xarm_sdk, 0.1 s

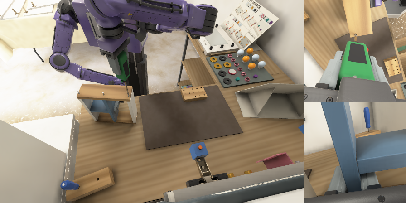R 452 88 101, 98 18 0, 18 -98 0, 20. L 435 204 440, 1 0 -100, -98 19 -1, 46. Base. Camera 791 418 799, -54 -15 -83, -25 97 -2
right.set_servo_cartesian([451.7, 88.5, 100.7, -2.0, -89.8, -167.8])
right.set_gripper_position(184)
left.set_servo_cartesian([435.1, 203.8, 440.1, -179.3, 0.2, -101.0])
left.set_gripper_position(418)
base.move(0.0, 0.0, 0.0)

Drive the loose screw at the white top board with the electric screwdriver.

right.set_servo_cartesian([451.2, 88.4, 100.6, -16.5, -89.9, -153.1])
right.set_gripper_position(0)
left.set_servo_cartesian([435.4, 203.9, 428.4, -179.9, 0.2, -101.2])
left.set_gripper_position(325)
